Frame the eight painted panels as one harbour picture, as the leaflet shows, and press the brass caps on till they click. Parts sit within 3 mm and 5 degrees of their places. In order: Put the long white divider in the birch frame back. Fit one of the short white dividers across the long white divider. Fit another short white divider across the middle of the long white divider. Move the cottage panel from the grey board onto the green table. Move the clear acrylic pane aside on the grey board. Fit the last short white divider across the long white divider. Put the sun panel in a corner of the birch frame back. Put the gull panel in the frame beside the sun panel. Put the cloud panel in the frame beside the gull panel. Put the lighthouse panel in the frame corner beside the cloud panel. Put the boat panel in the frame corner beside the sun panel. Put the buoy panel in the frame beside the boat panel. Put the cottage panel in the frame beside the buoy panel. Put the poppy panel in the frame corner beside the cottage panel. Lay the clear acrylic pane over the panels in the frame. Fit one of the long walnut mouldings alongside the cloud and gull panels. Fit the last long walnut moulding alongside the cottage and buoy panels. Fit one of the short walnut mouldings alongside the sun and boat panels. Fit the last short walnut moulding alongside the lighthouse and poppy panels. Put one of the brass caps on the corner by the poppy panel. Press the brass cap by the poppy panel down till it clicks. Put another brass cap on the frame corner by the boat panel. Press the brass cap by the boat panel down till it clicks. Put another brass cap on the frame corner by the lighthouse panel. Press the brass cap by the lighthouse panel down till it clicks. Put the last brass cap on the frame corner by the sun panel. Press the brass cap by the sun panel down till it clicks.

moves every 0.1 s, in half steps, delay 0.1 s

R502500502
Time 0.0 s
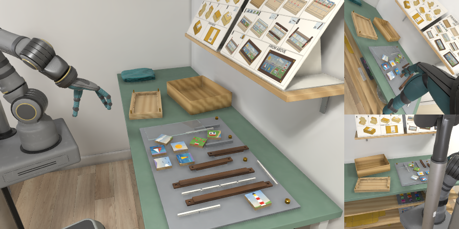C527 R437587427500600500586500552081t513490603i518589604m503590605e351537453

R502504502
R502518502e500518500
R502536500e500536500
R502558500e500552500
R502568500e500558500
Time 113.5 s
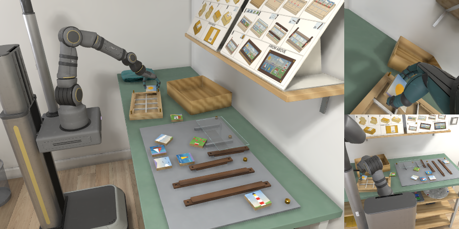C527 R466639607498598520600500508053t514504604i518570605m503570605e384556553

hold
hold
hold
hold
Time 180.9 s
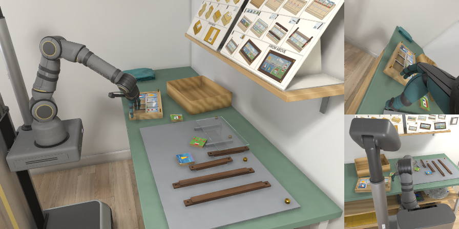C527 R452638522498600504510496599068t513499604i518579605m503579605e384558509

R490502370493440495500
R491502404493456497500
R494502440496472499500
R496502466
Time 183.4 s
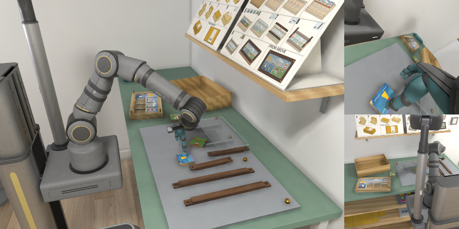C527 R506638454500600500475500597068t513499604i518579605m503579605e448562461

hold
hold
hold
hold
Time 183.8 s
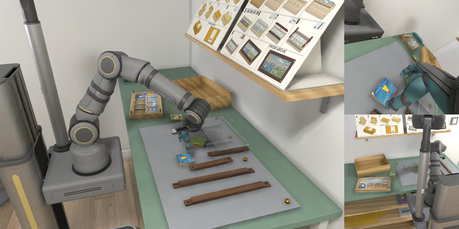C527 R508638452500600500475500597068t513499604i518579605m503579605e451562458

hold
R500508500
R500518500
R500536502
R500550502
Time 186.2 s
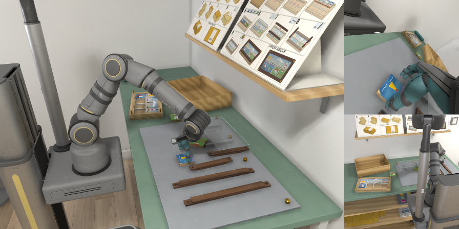C527 R507648453500600500476500597068t513499604i518579605m503579605e455565458

R502528498
hold
R500512500
hold
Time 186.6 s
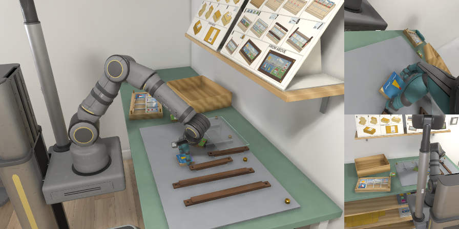C527 R508652453500600500476500597068t513499604i518579605m503579605e457566458

R500502500t500504500i500496500m500497500
Rt500506500i500493500m500495500
Rm500495500
Rt499506500i500494500m500495500
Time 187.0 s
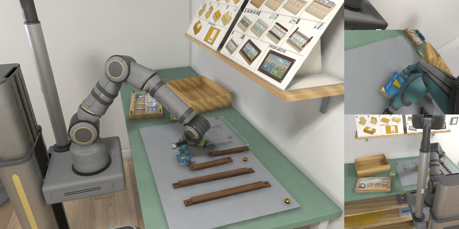C527 R508653453501600500476500597061t513502604i518575605m503577605e457566458

Rt499505500i500494500m500495500
Rt500501500i500499500m500495500
Rt500503500i500498500m500499500
Rt501510500i499495500m500499500
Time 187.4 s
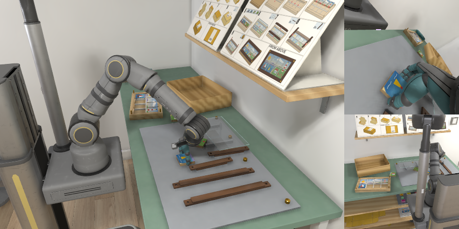C527 R508653453501600500476500597055t512504604i518572605m503572605e457566458

Rt501515500i499491500m500498500
Rt501516500i499490500m500496500
Rt501515499m500495499
Ri500489499
Rt500515499
hold
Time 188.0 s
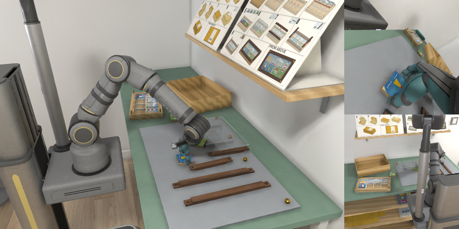C527 R508653453501600500476500597053t513506605i518571605m503572605e457566458

hold
R502488500
R502472500
R499442504
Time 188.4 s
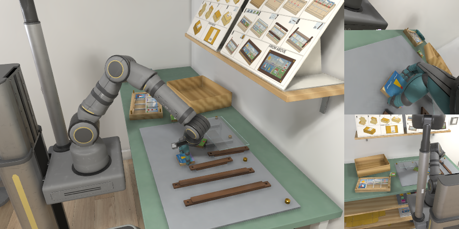C527 R508652453501600500476500597053t512506605i518571605m503572605e457566458

R494422513
R482422548
R469438589502502502500
R454462630502504502500
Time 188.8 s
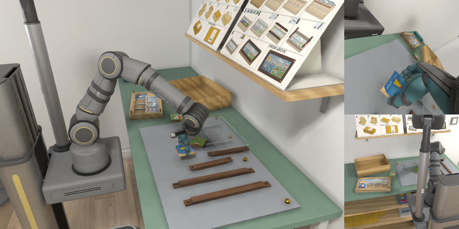C527 R507642456501600500476500597053t512506605i518571605m503572605e452562458

R442480656502506502500
R436490671504506501500
R433496676504506501500
R433498678504506501500
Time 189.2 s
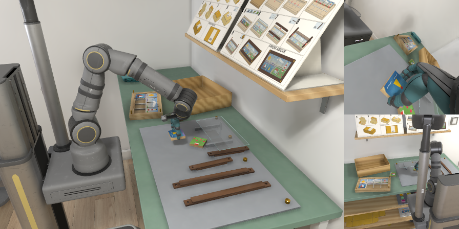C527 R499639479500600501478499598053t512506605i518571605m503572605e440557459

R431500678504506501500
R429500679504506501500
R427500677504506501500
R425498677504506501500
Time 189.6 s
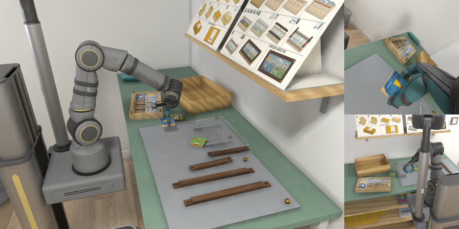C527 R489639505500600502481498598053t512506605i518571605m503572605e432555460

R423498676504506501500
R423498674506506499500
R421498674506506499500
R416500673506506501500e500512557
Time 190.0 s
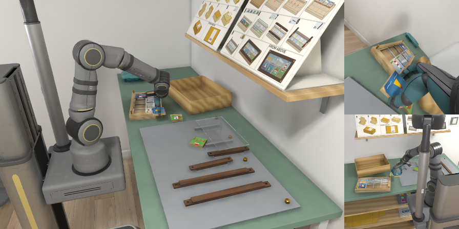C527 R478639532500600504484496599053t512506605i518571605m503572605e430555464

R416498673506508501500
R414498673
R414498671504508501500
R414498669506506499500
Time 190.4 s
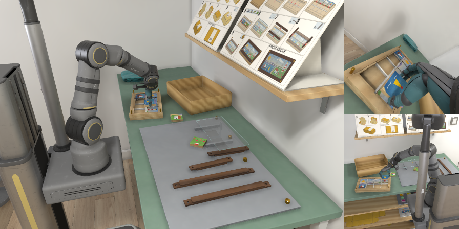C527 R466638557500600506488494599053t512506605i518571605m503572605e430557473

R418502660506506501500
R430514636
R447528607504504501500
R467538567
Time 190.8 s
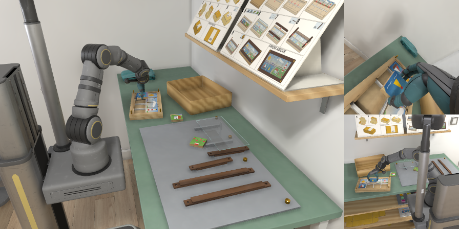C527 R454639581499600507491492599053t512506605i518571605m503572605e430562485

R484540535
R494530513
hold
R502508500
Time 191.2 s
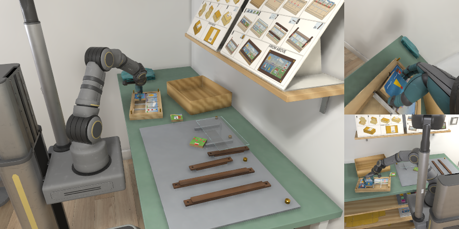C527 R451645587499600508492492599053t512506605i518571605m503572605e430566492

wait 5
R502498498
hold
hold
R504504497500502498500
R504510499502504498500
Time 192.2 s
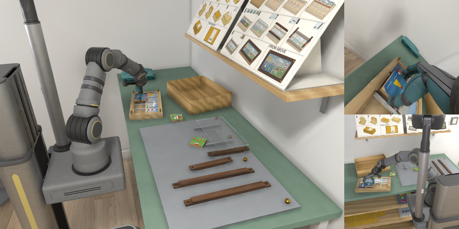C527 R451645587499600509492491599053t512506605i518571605m503572605e431566492

R504514499
R502512500
R498508498
R495504497
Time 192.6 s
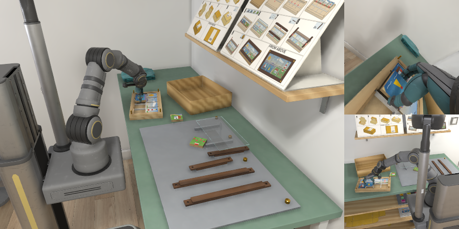C527 R452647587500600509493491599053t512506605i518571605m503572605e431567492

R495504497
R497506496
R499504496
R501504494t501511500i500492500m500497500
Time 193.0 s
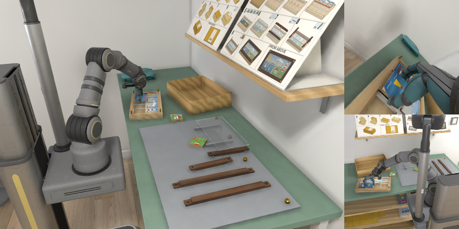C527 R451648587501600509493491599053t512506605i518571605m503572605e431567492

R501500494t500504500i500497500m500499500
Rt500499500i500501500m500501500
Rt500499500i500501500m500501500
Rt500498500i500501500m500502500
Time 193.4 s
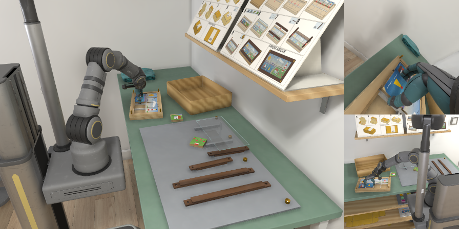C527 R451649587501600509493491599056t512505605i518573605m503574605e431567492

Rt500497500i500502500m500502500
Rt500497500i500503500m500503500
hold
Rt500498500i500504500m500503500
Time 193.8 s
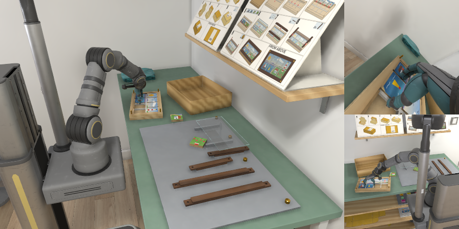C527 R451649586501600509493491599062t512502605i518576605m503576605e431566492

R502496498t500498500
R502494498
hold
hold
R502496500
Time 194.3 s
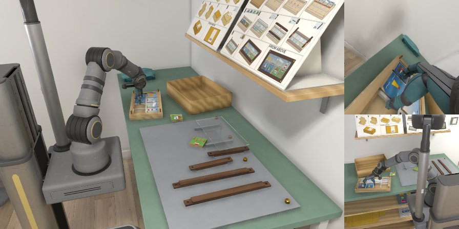C527 R451648586500600509493491599066t512500605i518579605m503579605e431566492

hold
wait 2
R502488498
R503474495t500499500m500501500
R512452488e483486485
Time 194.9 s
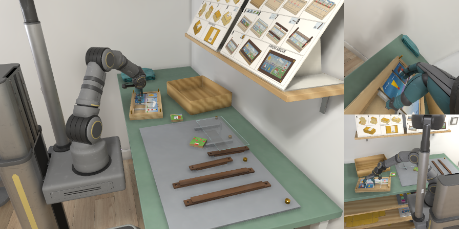C527 R451648586500600509493491599067t512500605i518579605m503579605e431566492

R526438475498500500500
R558444449496500501500
R590464421494498501500
R618482398494498501500
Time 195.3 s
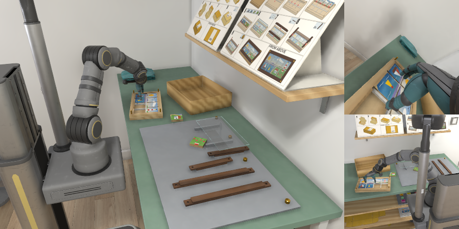C527 R454640584501600509493491599068t512499605i518579605m503579605e429564489

R630494386494498501500
R635498379494498501500
R637498377492500499500
R639498376492500499500
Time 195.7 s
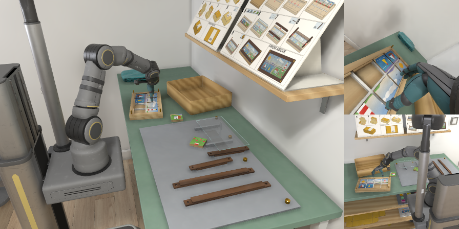C527 R472638568500600506492494600068t512499605i518579605m503579605e434561482

R637500379492498499500
R625506389
R605518405494498501500
R574538432e536518506
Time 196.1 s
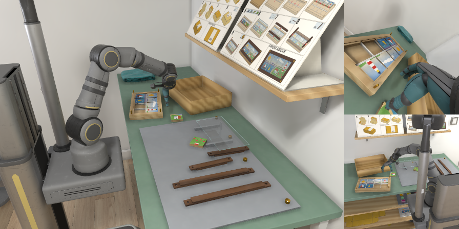C527 R492638550500600502492498600068t512499605i518579605m503579605e440562478

R545558458
R523562480
R510554490
R505534495
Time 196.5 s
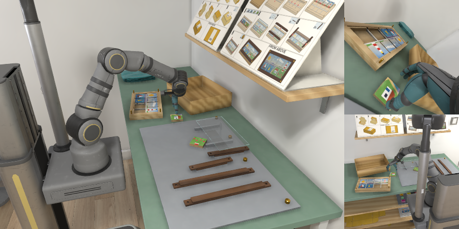C527 R501645542500600500491500600068t512499605i518579605m503579605e446565479

R502518498
hold
hold
hold
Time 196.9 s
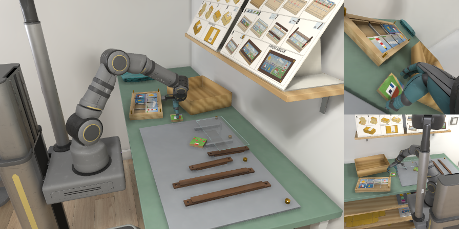C527 R501650541500600500491500600068t512499605i518579605m503579605e447566480

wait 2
R500508502
R501518504500500498500
R501528504
R501530504
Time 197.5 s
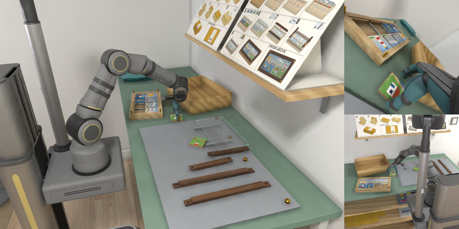C527 R501651542500600500491500600068t512499605i518579605m503579605e447566481

R500522500
hold
hold
Rt501502500i500497500m500497500
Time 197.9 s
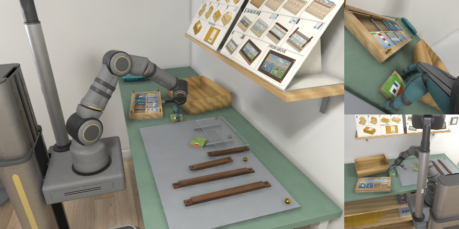C527 R501655542501600500491500600068t512499605i518579605m503579605e449567481

Rt501504500i500494500m500495500
Rt500504500
Rt500504500i500494500m500495500
Rt500504500i500495500m500495500
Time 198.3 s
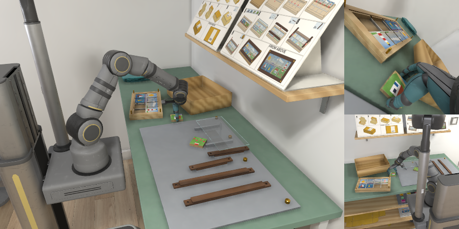C527 R501655542501600500491500600059t513502605i518574605m503575605e449567481

Rt500504500i500495500m500495500
Rt500499500i499500500m500495500
Rt500504500i500498500m500499500
Rt500510500i500495500m500499500
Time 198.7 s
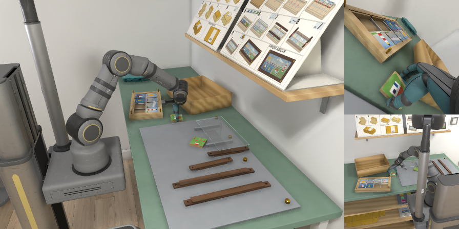C527 R501655542501600500491500600056t513502604i518571605m503570605e449567481

Rt500516500i500491500m500498500
Rm501496499
R500500500t501515499i500490499m501494499
hold
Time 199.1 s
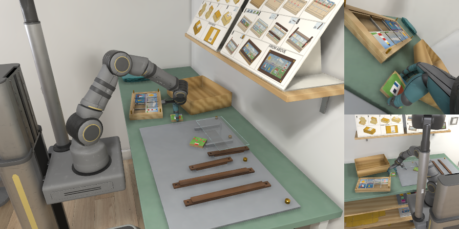C527 R501655542501600500491500600053t512505605i518571606m503571605e449567481

hold
Ri499490499m500495499
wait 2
R502486498
R502472498
R500442500
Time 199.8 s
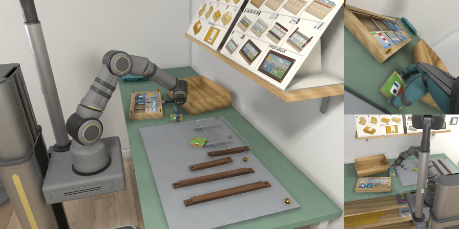C527 R501655542501600500491500600053t513505604i518570605m504571605e449567481

R492420503
R467412520502502500500
R435422538502502502500
R397446561504502501500
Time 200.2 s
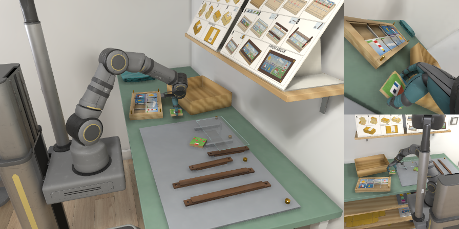C527 R500645543501600500491500600053t513505604i518570605m504571605e445564479

R367470576506502501500
R349486587508502501500
R341494590508502501500
R341498592509500503500
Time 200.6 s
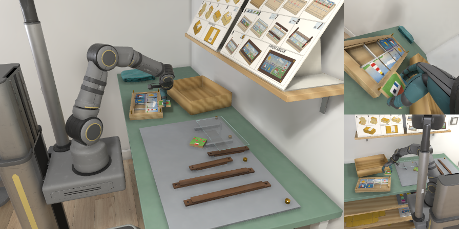C527 R483639553501600503493497600053t513505604i518570605m504571605e436560477

R347502587509500503500
R371514573
R400528556506500501500t502515499
R439538535
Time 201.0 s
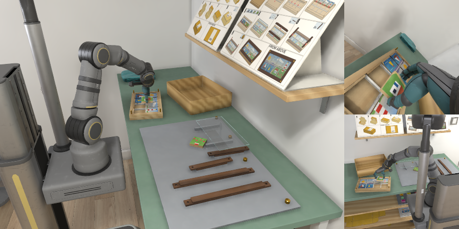C527 R461639567500600507493493600053t513505604i518570605m504571605e430558478

R469540518e498510523
R489530506
hold
hold
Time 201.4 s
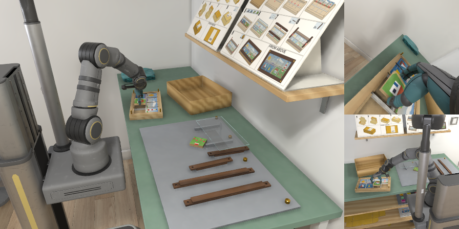C527 R453645572500600508493492599053t514505604i518570605m504571605e429560481

hold
hold
hold
R502504498
R502508498502498500500
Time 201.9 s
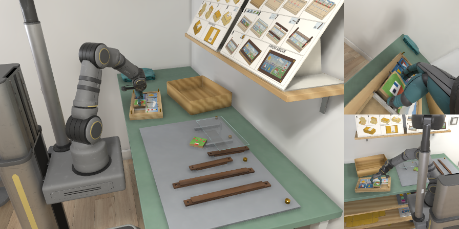C527 R453646572500600508493492599053t514505604i518570605m504571605e429560482

R502512498
R502512498500496500500
R500508498500498502500
R496504499
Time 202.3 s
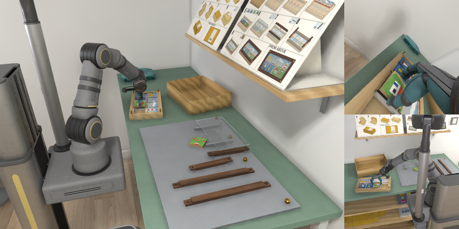C527 R453647572500600509492491599053t514505604i518570605m504571605e430560482

R495506497
R497508496500500500500
R499508494
R501506494t500511500i500493500m500497500
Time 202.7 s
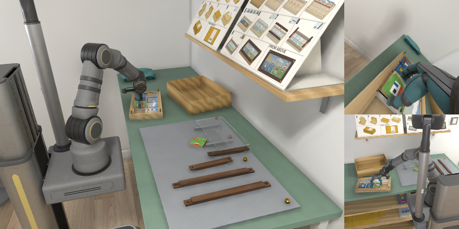C527 R452649572499600509492491599053t513505604i518570605m503571605e431561482

R501502494t500504500i500498500m500499500
Rt500499500i500501500m500501500
Rt500499500i500501500m500501500
Rt501498500i500501500m500502500
Rt501498500i500502500m500502500
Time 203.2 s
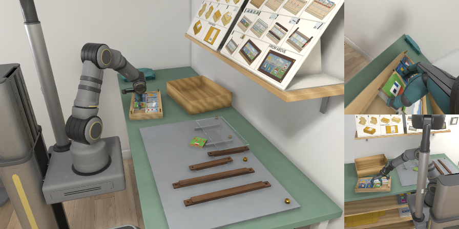C527 R452649571500600509492491599056t513503604i518572605m503572605e431561482

Rt500496500i500504500m500504500
Rt500498500i500503500m500503500
Ri500503500m500503500
Rt500501500
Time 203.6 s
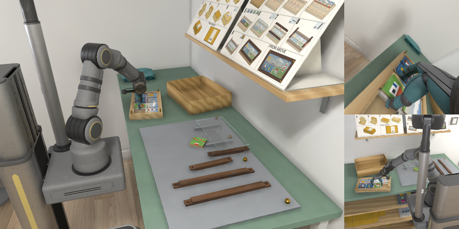C527 R452649571500600509492491599064t513500604i518576605m503576605e431561482

Rt499499500i500503500m500503500
R502496498
R502494498
hold
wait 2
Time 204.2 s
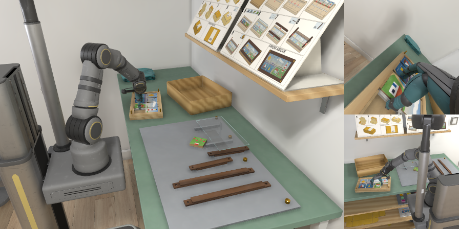C527 R452649571500600509492491599067t513499604i518579605m503579605e431560482

hold
R502486498
R502472498i500501500
R510450488500502500500
R522434476500504500500
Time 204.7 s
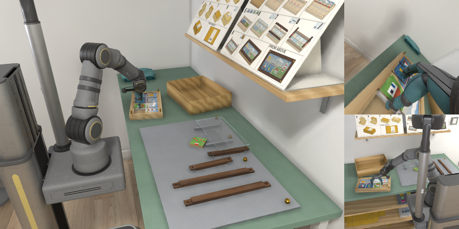C527 R453647571500600509492491599068t512499604i518579605m503579605e430560481

R551442444498510500500
R581462415498516500500
R606482388496520501500
R618492374496524501500
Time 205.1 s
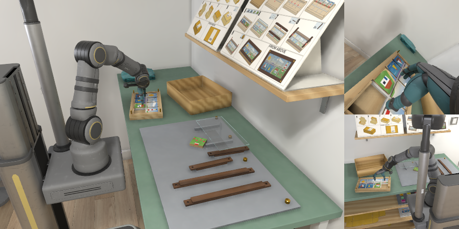C527 R460639563500600508497492600068t512499604i518580605m503579605e428557475

R623496365496524501500
R624498361496526501500
R622500359496526501500
R619500357494526501500
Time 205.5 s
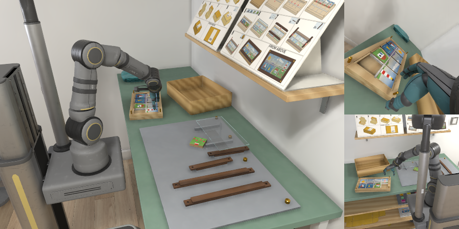C527 R478638543501600506509494599068t512499604i518580605m503579605e428555467

R615500354494524501500
R612500353494524501500
R610500349496524501500
R608500347496524501500
